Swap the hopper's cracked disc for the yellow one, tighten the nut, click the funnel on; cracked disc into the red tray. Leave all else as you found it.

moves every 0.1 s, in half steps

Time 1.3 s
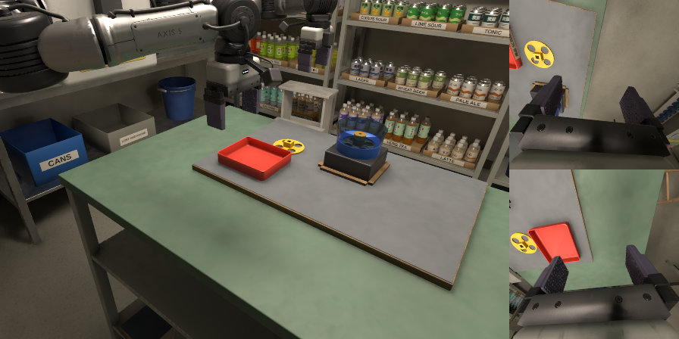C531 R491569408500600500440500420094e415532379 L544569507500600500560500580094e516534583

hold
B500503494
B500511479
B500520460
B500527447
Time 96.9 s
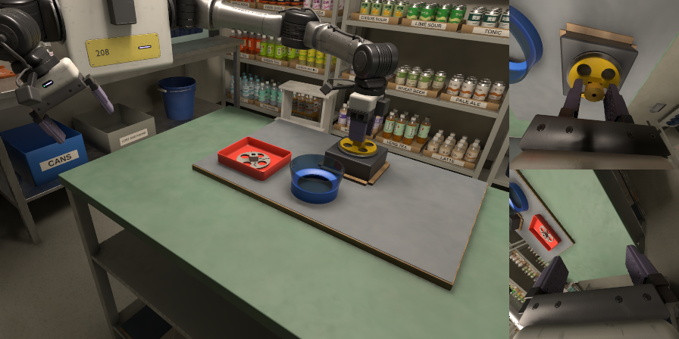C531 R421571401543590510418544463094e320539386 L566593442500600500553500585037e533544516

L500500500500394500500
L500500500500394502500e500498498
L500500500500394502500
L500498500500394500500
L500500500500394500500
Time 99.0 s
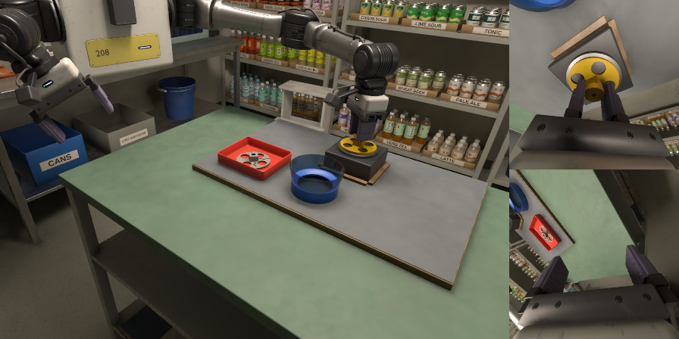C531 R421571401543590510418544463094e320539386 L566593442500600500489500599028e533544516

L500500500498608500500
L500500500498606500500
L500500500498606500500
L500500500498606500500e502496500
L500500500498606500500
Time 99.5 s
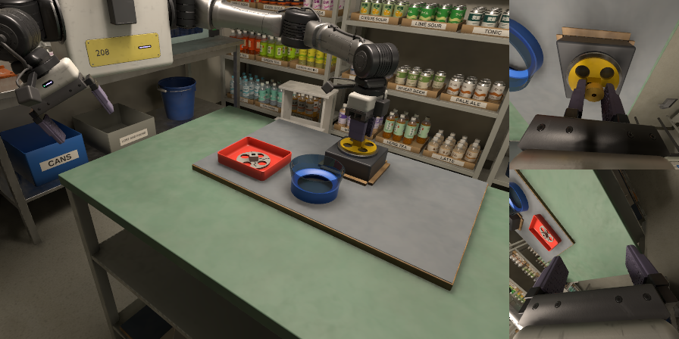C531 R421571401543590510418544463094e320539386 L566593442500600501576500565028e533543516

L500500500498606500500
L500500500498606500500
L500500500500606500500e500494502
L500500500500606500500
L500500500500606500500
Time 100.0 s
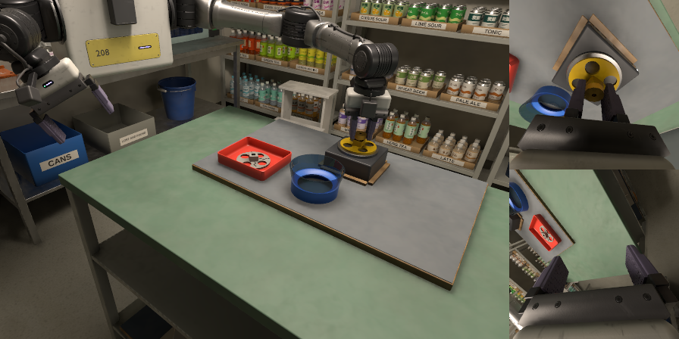C531 R421571401543590510418544463094e320539386 L566593442500600500597500474028e533543516

L500500500500606500500
L500500500500606500500e500494502
L500500500500606500500
L500500500500606500500
L500500500500606500500
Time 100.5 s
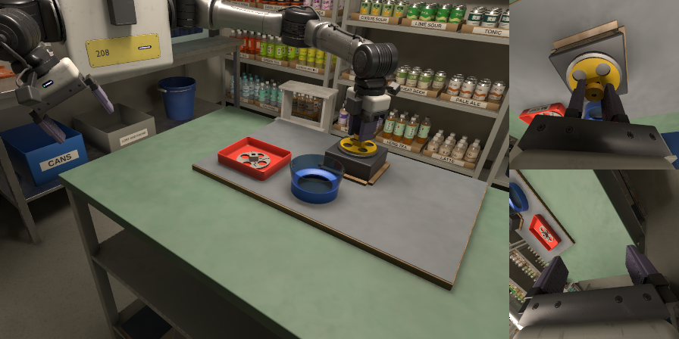C531 R421571401543590510418544463094e320540386 L566593442500600500534500406028e533542516

L500500500500606500500
L500500500500606500500e502494496
L500500500500606500500
L500500500500606500500
L500500500500606500500
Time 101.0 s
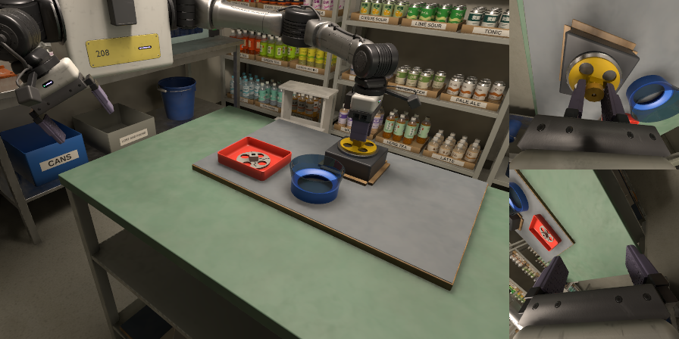C531 R421571401543590510418544463094e320540386 L566593442500600500442500418028e533542516

L500500500500598500500
L500500500500564500500
hold
hold
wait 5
L500500500500500500510
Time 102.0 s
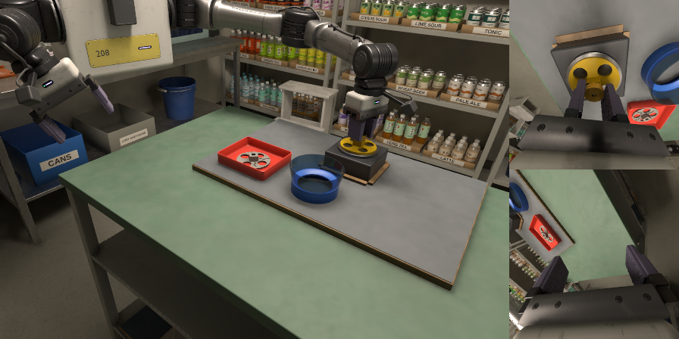C531 R421571401543590510418544463094e320540386 L566593442500600500416500445028e533543516

L500500500500500500509
hold
hold
L500500500500476500500e500494500
L500500500500432500500
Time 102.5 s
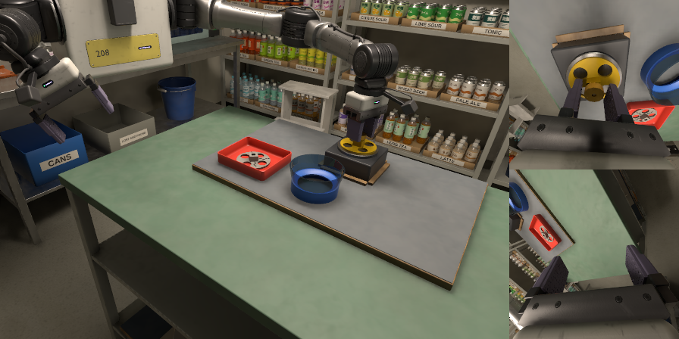C531 R421571401543590510418544463094e320539386 L566593442500600500417500444037e533542516

L500500500500400500500
L500502500500388500500e500500500
L500500500500386500500
L500498500500386500500
L500502500500388500500
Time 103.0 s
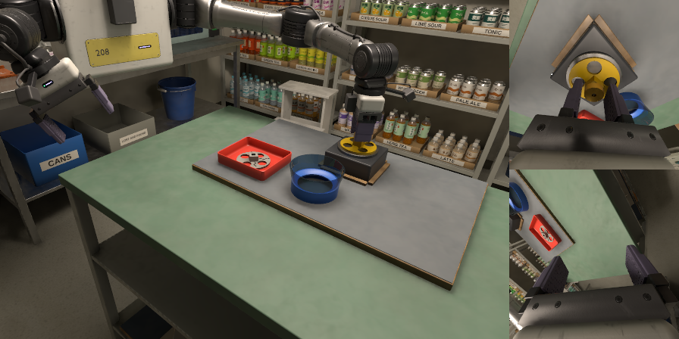C531 R421571401543590510418544463094e320539386 L566593442500600500504500400037e533543516

L500500500500388500500e500498500
L500500500500388500500
L500498500500386500500
L500500500500386502500e500498498
L500500500500386502500
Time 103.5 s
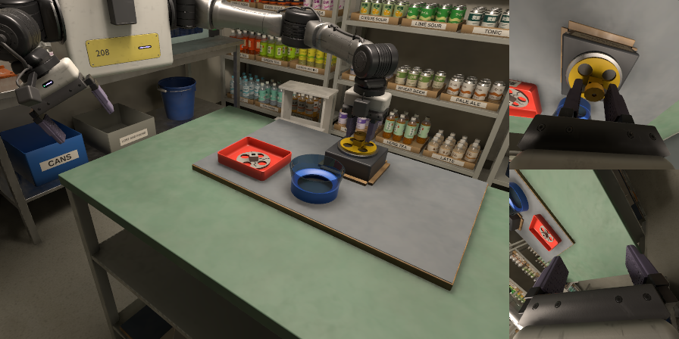C531 R421571401543590510418544463094e320539386 L566594442500600500588500453037e533543516

L500500500500388500500
L500502500500388500500
L500500500500386500500
L500500500500386500500e502496496
L500500500500388500500
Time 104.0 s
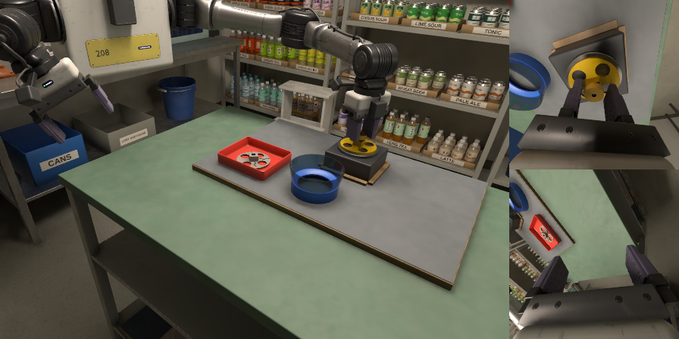C531 R421571401543590510418544463094e320539386 L566594442500600500586500551037e533543516

L500498500500388500500
L500500500500388502500
L500500500500386500500e500500500
L500500500500386500500
L500500500500386500500
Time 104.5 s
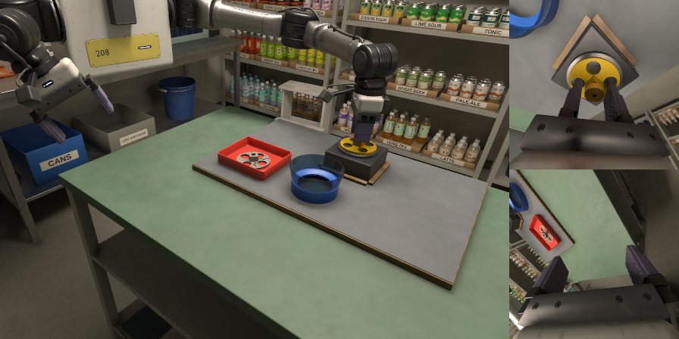C531 R421571401543590510418544463094e320539386 L566593442500600500511500599037e533544516

L500500500500386500500e500500500
L500500500500388500500
L500500500500388500500
L500500500500386502500
L498502500500386500500e500498502
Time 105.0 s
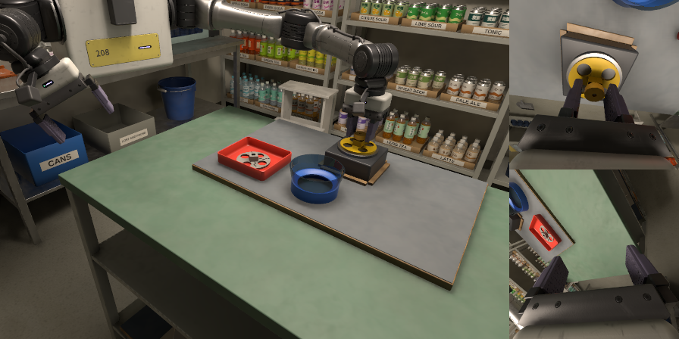C531 R421571401543590510418544463094e320539386 L566593442500600500420500561037e533545516

L500500500500388500500
L500498500500412500500
L500500500500454500500
hold
hold
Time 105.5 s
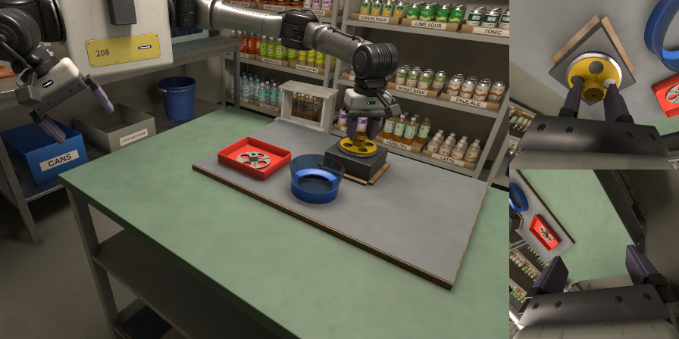C531 R421571401543590510418544463094e320539386 L566593442500600500400500493037e533545516

L500500500500502500482
hold
hold
hold
L500500500
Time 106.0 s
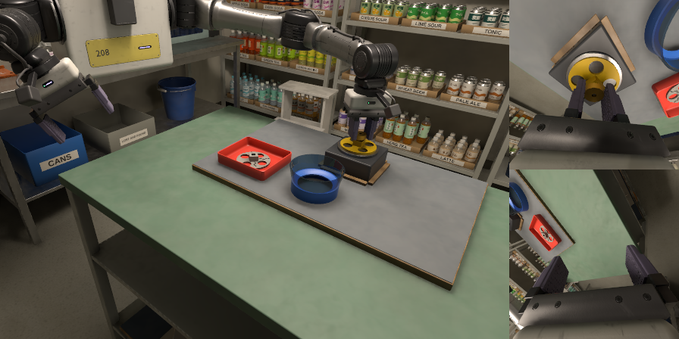C531 R421571401543590510418544463094e320539386 L566593442500600500400500494028e533545516

hold
L500500500500522500500
L500500500500564500500
L500500500500594500500
L500500500500604500500e500496500
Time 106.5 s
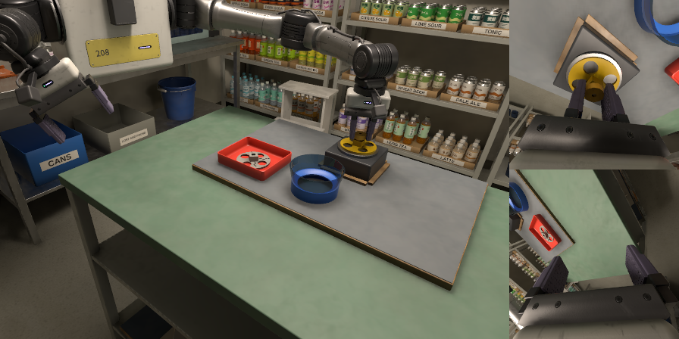C531 R421571401543590510418544463094e320539386 L566593442500600500405500533028e533545516

L500500500500606500500
L500500500500606500500
L500500500500606500500e500494502
L500500500500606500500
L500500500500606500500
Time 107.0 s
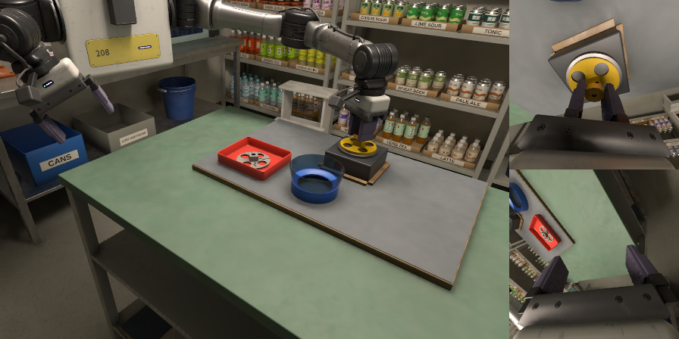C531 R421571401543590510418544463094e320539386 L566593442500600500463500593028e533544516

L500500500500606500500
L500500500500606500500e500496500
L500500500500606500500
L500500500500606500500
L500500500500606500500
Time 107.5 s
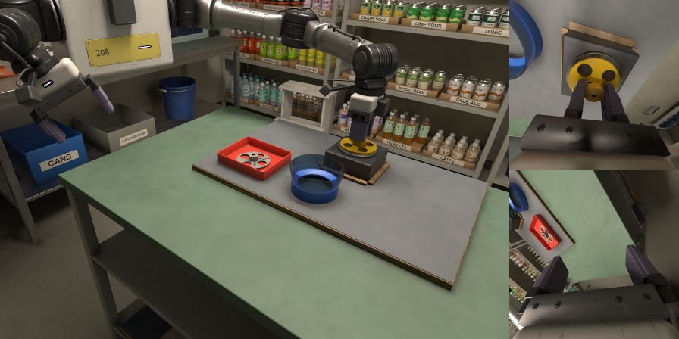C531 R421571401543590510418544463094e320539386 L566594442500600500563500577028e533544516

L500500500500606500500e500492502
L500500500500606500500
L500500500500606500500
L500500500500606500500
L500500500500608500500
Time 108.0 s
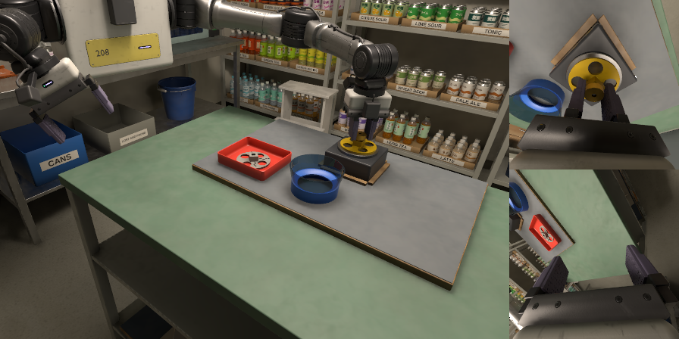C531 R421571401543590510418544463094e320539386 L566594442500600500600500492028e533543516

L500500500500606500500e500494502
L500500500500606500500
L500500500500606500500
L500498500500606500500
L500498500500606500500
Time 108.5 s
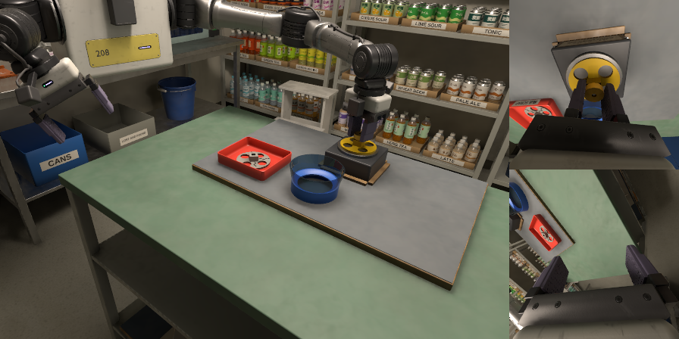C531 R421571401543590510418544463094e320539386 L566594442500600500550500413028e533543516

L500498500500606500500e502494496
L500498500500606500500
L500498500500586500500
L500498500500546500500
hold
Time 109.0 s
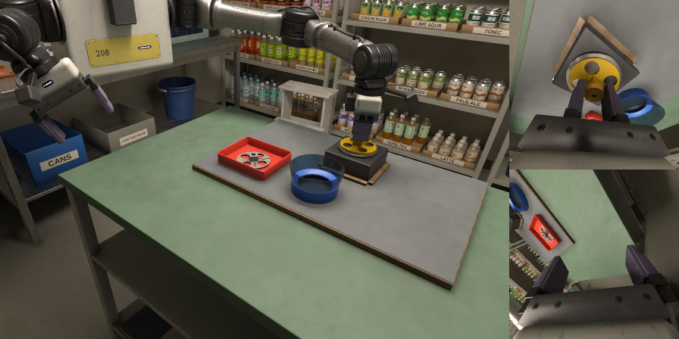C531 R421571401543590510418544463094e320539386 L566594442500600500478500402029e533543516

hold
L500500500500534500500
L500500500500558500500
L500500500500546500500
hold
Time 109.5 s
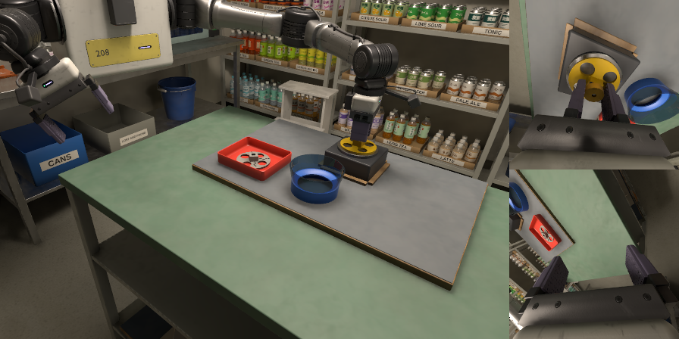C531 R421571401543590510418544463094e320539386 L566594442500600500453500412028e533543516

hold
hold
L500500500500500500510
hold
hold
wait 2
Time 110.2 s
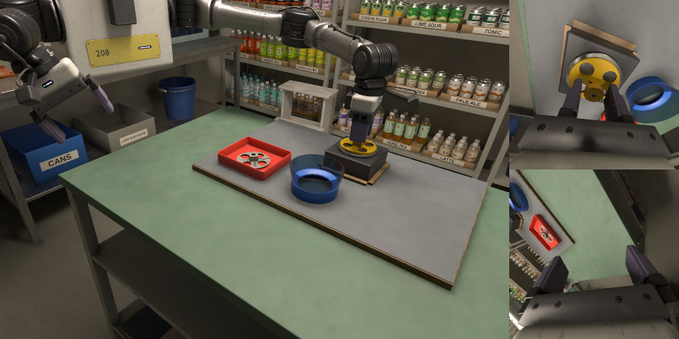C531 R421571401543590510418544463094e320539386 L566594442500600500452500412038e533543516

hold
L500488500
L498470500
L491456493500500500528
L480450480e497470488
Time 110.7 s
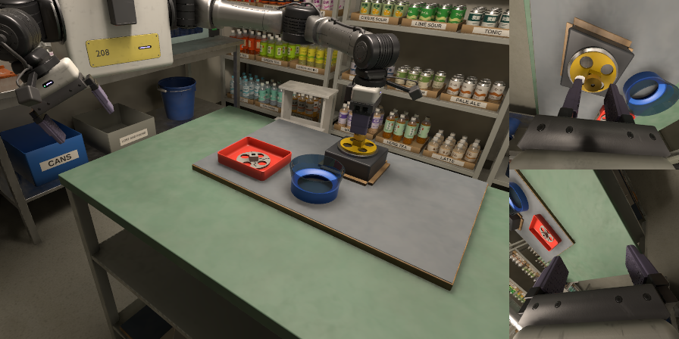C531 R421571401543590510418544463094e320539386 L565587441500600500452500412039e533541517

L462460462e491472473
L444480446500498500500
L429496435
L424500430500498500500
L426502432500498500500
